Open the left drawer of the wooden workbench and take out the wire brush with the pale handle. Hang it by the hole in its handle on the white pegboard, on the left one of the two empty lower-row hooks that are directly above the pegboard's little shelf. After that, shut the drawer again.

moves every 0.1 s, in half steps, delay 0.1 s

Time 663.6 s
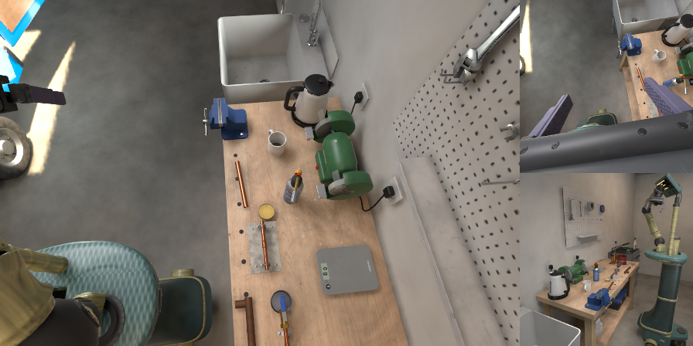C565 R406593326503582557598488513110e446584239

hold
R500504500
R500514500e500514500
R500526500e498528501
R500538500e500538500
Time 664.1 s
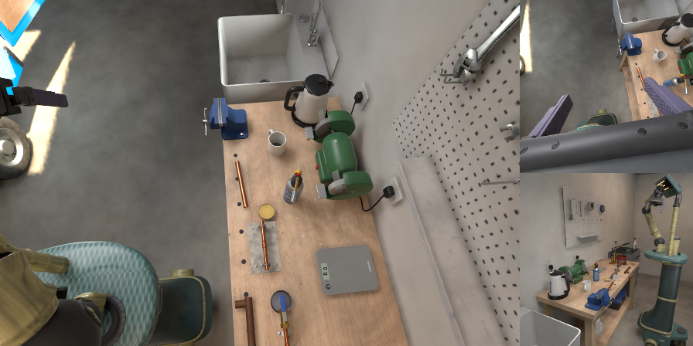C565 R406595326503582557598488513110e447585239

R500548500e504542499
R499548498e504544499
R499544498e502542499
R500542500e500542500
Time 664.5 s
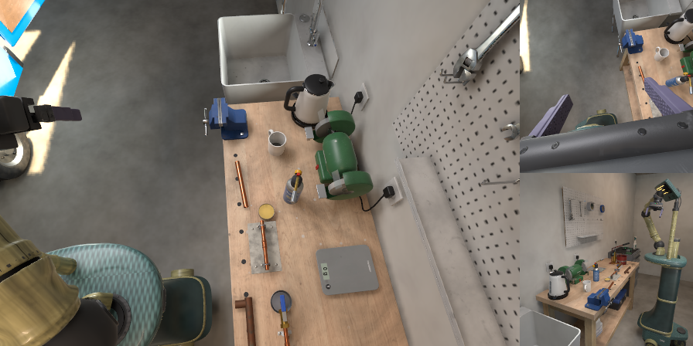C565 R406605326503582557598488513110e447594239

R500540500e500540500
R500538500e500540500
R500538500e498540501
R499540498e500542500
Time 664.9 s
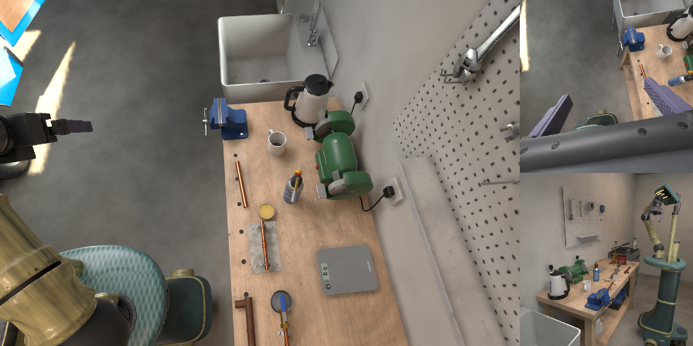C565 R406614326503582557598488513110e447603239

R497538500e498540501
R500538500e498540501
R500540500e500540500
R500538500e499540498
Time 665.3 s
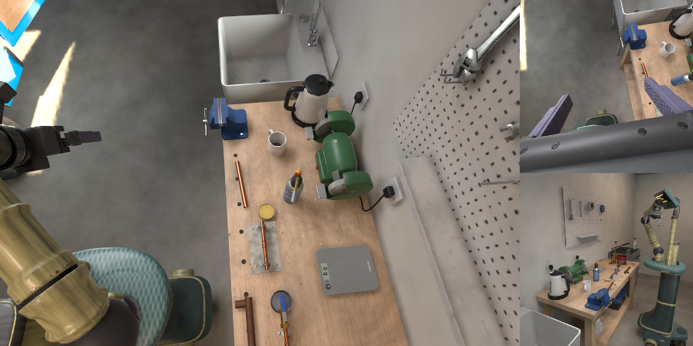C565 R406623326503582557598488513110e447612239

R500528500e494538502
R500514500e494524502
hold
hold
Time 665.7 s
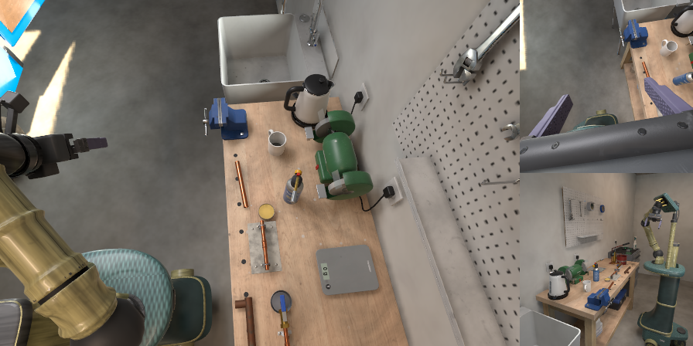C565 R406628326503582557598488513110e446620239

hold
R500500500
hold
R498510507503498498500
R498526517508492491500
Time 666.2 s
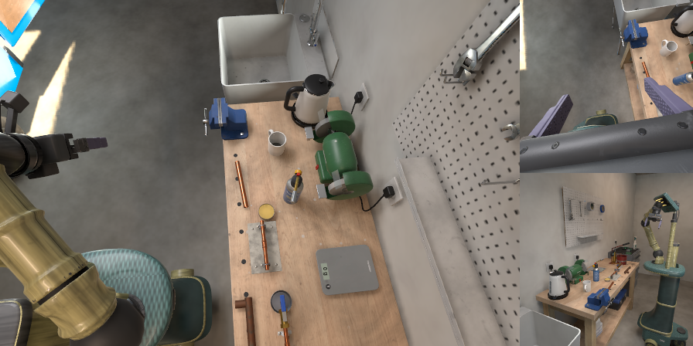C565 R406628326503582557598488513110e446620239

R495544529515486486500
R492560542519482483500
R487568545523478480500
R483568543521476479500
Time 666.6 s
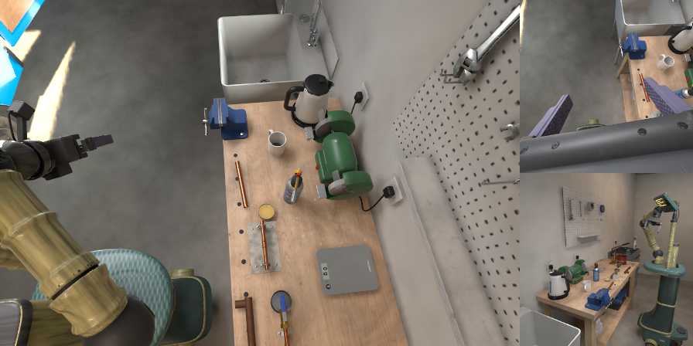C565 R405637332505576565595477520110e451622239

R476570541521474479500
R469570541521474479500
R472568546521474479500
R476566551521474479500
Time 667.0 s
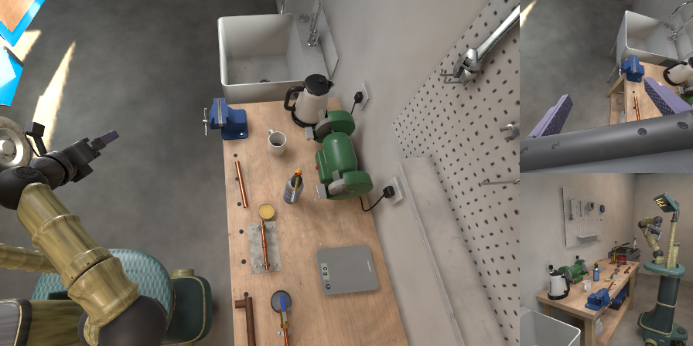C565 R400652341503564577585458531110e454624241

R478562547519472478500
R476560544516470478500
R485556539515470481500
R495554536514470482500
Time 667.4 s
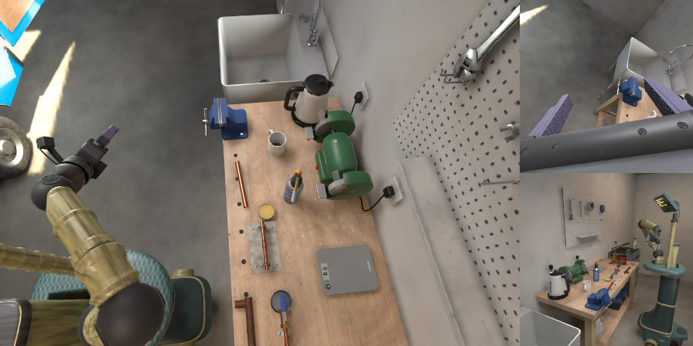C565 R395666352495552585569440541110e452624246

R496552534512468483500
R493550530512468483500
R491550527511466484500
R491552524509466486500
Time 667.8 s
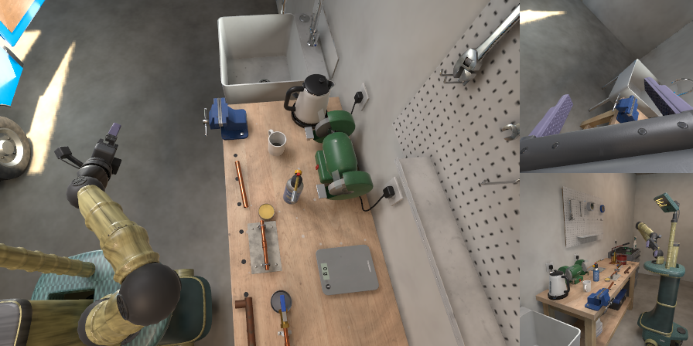C565 R393678359481545587549427548110e458629255

R490556520509466486500
R489560516509464486500
R492560509508464484500
R496558501507466482500
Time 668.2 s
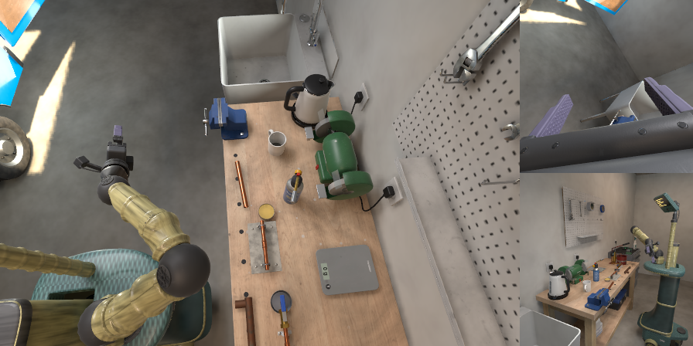C565 R391690364463542583527420553110e469641265

R499556496505466484500
R506552491503464485500
R510548487502464486500
R512544483502464486500
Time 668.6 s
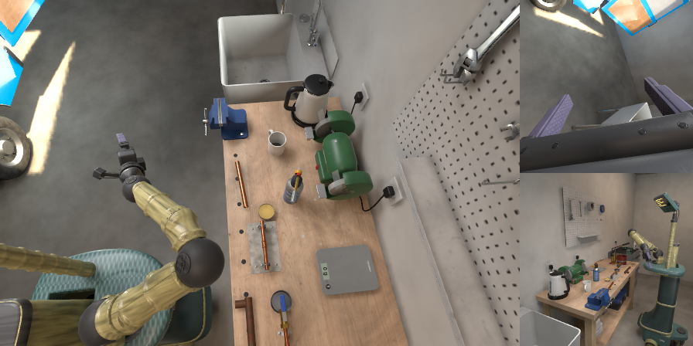C565 R391703363448545573502415553110e474648268

R514540482502464486500
R515538481502464486500
R515536483499464486500
R515534483496464485500
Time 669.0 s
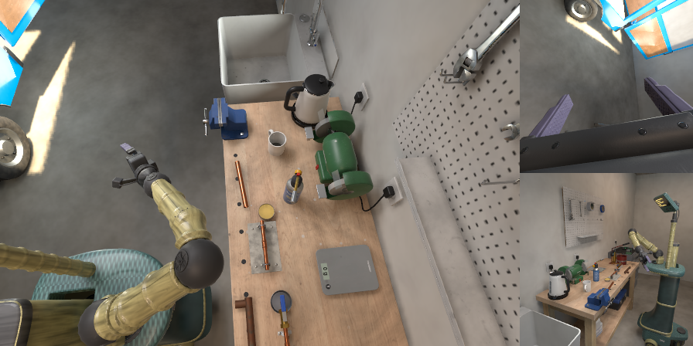C565 R394712360435550558479415549110e473647268

R517532482495464484500
R518530481494466482500
R521530481494466482500
R522530483491466482500
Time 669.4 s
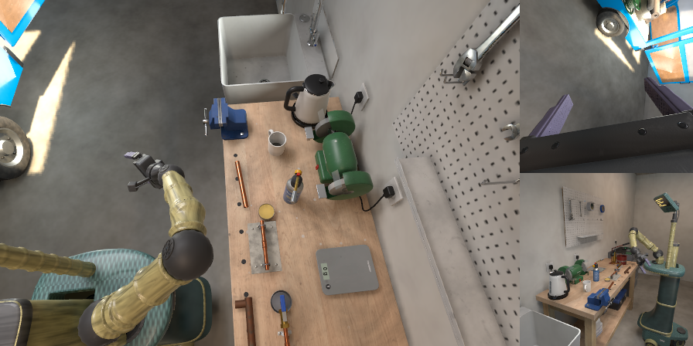C565 R398719356429559537456421543110e467643272

R526528485490468480500
R526526485491468479500
R528528484491468479500
R527528487491470479500
